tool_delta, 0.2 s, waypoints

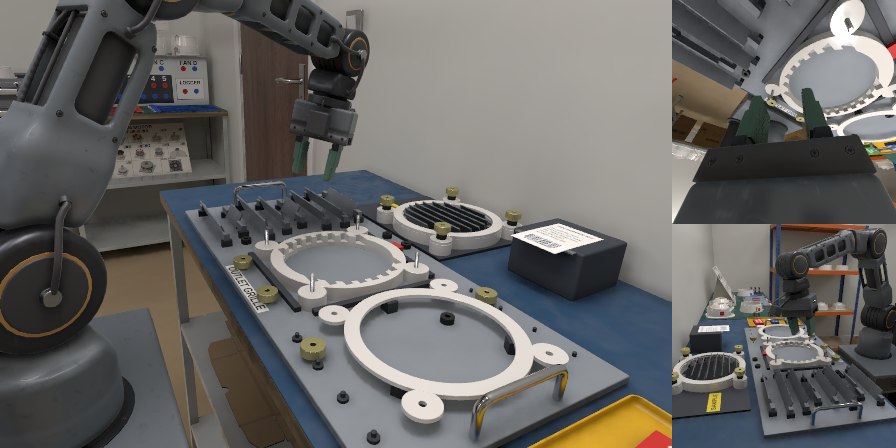R -31 185 750, -20 97 -11, 96 17 -23, 42. Base. Camera 1129, 1 35 94, 100 -3 0

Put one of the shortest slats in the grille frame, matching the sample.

R551476522507496467470 B500500500
